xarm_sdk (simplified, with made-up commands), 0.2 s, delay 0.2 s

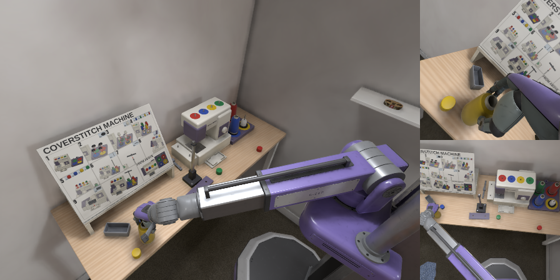R 594 487 98, 0 0 -100, 100 5 0, 47, tips 15 17 122, 23 79 123, 6 77 123, -8 31 76, -18 32 68. Base. Camera 203 705 921, 41 -63 -66, -79 -61 8
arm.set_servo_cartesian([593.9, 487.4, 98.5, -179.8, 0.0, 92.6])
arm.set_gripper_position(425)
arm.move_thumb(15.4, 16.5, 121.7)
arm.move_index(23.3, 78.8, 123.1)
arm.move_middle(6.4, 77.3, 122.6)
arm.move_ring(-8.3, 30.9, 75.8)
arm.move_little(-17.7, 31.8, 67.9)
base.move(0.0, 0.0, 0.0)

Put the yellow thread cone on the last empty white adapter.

arm.set_servo_cartesian([592.3, 449.9, 164.6, -179.9, 0.0, 92.6])
arm.set_gripper_position(275)
arm.move_thumb(16.5, 36.5, 117.7)
arm.move_index(22.3, 66.8, 122.1)
arm.move_middle(6.1, 63.6, 119.5)
arm.move_ring(-8.2, 29.4, 70.3)
arm.move_little(-15.9, 30.0, 61.9)
base.move(0.0, 0.1, 0.0)
